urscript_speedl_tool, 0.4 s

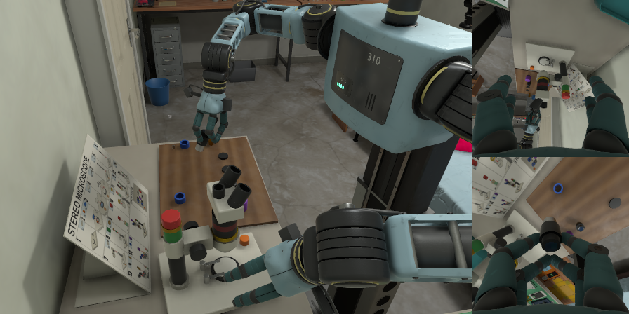R -65 530 819, -10 98 -17, 47 20 86, 24, tips 19 -19 130, 19 20 131, -19 5 126, -19 -4 126. L 63 464 338, -25 84 48, -89 0 -46, 112, tips 19 66 131, 19 -66 131, -19 -66 131, -19 66 131. Base. Camera 811, 1 59 81, 100 -1 0

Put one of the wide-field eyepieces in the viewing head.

speedl(in_tool([-0.176, -0.140, -0.092, -0.01, 0.15, -0.69]), a=5) # right
rq_move(235) # right
set_thumb([0.000, 0.000, 0.000]) # right
set_index([0.000, 0.000, 0.000]) # right
set_middle([0.000, 0.000, 0.000]) # right
set_ring([0.000, 0.000, 0.000]) # right
speedl(in_tool([0.001, 0.000, 0.000, 0.00, 0.00, 0.00]), a=5) # left
rq_move(0) # left
set_thumb([0.000, 0.000, 0.000]) # left
set_index([0.000, 0.000, 0.000]) # left
set_middle([0.000, 0.000, 0.000]) # left
set_ring([0.000, 0.000, 0.000]) # left
set_base([0.000, 0.000, 0.000])
